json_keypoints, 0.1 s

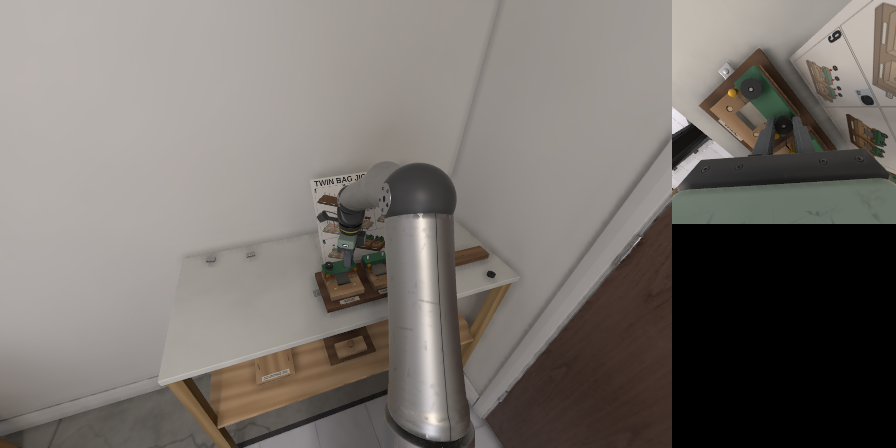R 596 -107 79, 1 0 -100, 83 -55 0, 25. Base. Camera 15 123 677, 77 -25 -59, -31 -95 0
{"arm": {"points": [594.6, -107.8, 199.1, 576.8, -95.1, 79.0, 614.3, -119.9, 79.3]}, "base": [0.0, 0.0, 0.000]}

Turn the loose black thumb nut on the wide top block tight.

{"arm": {"points": [595.9, -107.6, 199.2, 587.2, -89.3, 79.3, 606.4, -124.5, 79.2]}}
